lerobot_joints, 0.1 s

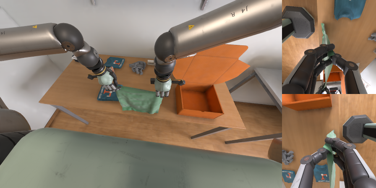R joints 125 12 -118 121 -66 16 14, 435 -71 1121, 11 -14 -98, -99 -1 -11, 0, tips 0 -4 144, 23 -1 145, 0 10 150, -23 1 145. L joints 108 59 -102 131 -73 7 -17, 438 202 1122, 12 -21 -97, 99 1 12, 0, tips 0 7 146, 23 5 144, 0 -8 149, -23 3 145. Torso joints 860. Base. Head 7 57. Camera 124 11 1573, 53 7 -84, 13 -99 0
{"right_j1.pos": 124.9, "right_j2.pos": 11.6, "right_j3.pos": -118.1, "right_j4.pos": 120.6, "right_j5.pos": -65.8, "right_j6.pos": 15.5, "right_j7.pos": 13.5, "right_grip.pos": 0, "right_thumb_x.pos": 0.0, "right_thumb_y.pos": -3.7, "right_thumb_z.pos": 143.6, "right_index_x.pos": 23.0, "right_index_y.pos": -0.7, "right_index_z.pos": 144.6, "right_middle_x.pos": 0.0, "right_middle_y.pos": 10.3, "right_middle_z.pos": 149.6, "right_ring_x.pos": -23.0, "right_ring_y.pos": 0.7, "right_ring_z.pos": 145.3, "left_j1.pos": 108.4, "left_j2.pos": 59.3, "left_j3.pos": -102.0, "left_j4.pos": 131.1, "left_j5.pos": -72.8, "left_j6.pos": 6.6, "left_j7.pos": -17.2, "left_grip.pos": 0, "left_thumb_x.pos": 0.0, "left_thumb_y.pos": 6.9, "left_thumb_z.pos": 145.6, "left_index_x.pos": 23.0, "left_index_y.pos": 4.6, "left_index_z.pos": 144.1, "left_middle_x.pos": 0.0, "left_middle_y.pos": -7.9, "left_middle_z.pos": 149.2, "left_ring_x.pos": -23.0, "left_ring_y.pos": 3.4, "left_ring_z.pos": 145.1, "t1.pos": 860.5, "forward.pos": 0.0, "left.pos": 0.0, "turn_left.pos": 0.0, "pan.pos": 7.4, "tilt.pos": 57.2}

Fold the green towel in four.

{"right_j1.pos": 123.1, "right_j2.pos": 11.2, "right_j3.pos": -120.1, "right_j4.pos": 117.6, "right_j5.pos": -65.2, "right_j6.pos": 13.7, "right_j7.pos": 10.8, "right_grip.pos": 0, "right_thumb_x.pos": 0.0, "right_thumb_y.pos": 3.5, "right_thumb_z.pos": 139.7, "right_index_x.pos": 23.0, "right_index_y.pos": -1.0, "right_index_z.pos": 144.5, "right_middle_x.pos": 0.0, "right_middle_y.pos": -2.0, "right_middle_z.pos": 144.2, "right_ring_x.pos": -23.0, "right_ring_y.pos": -1.1, "right_ring_z.pos": 144.4, "left_j1.pos": 107.6, "left_j2.pos": 57.5, "left_j3.pos": -104.6, "left_j4.pos": 127.3, "left_j5.pos": -70.7, "left_j6.pos": 5.1, "left_j7.pos": -19.8, "left_grip.pos": 0, "left_thumb_x.pos": 0.0, "left_thumb_y.pos": -4.1, "left_thumb_z.pos": 139.6, "left_index_x.pos": 23.0, "left_index_y.pos": 4.0, "left_index_z.pos": 143.8, "left_middle_x.pos": 0.0, "left_middle_y.pos": 4.9, "left_middle_z.pos": 144.1, "left_ring_x.pos": -23.0, "left_ring_y.pos": 4.6, "left_ring_z.pos": 143.8, "t1.pos": 859.3, "forward.pos": -0.2, "left.pos": 0.0, "turn_left.pos": 0.0, "pan.pos": 7.5, "tilt.pos": 57.2}
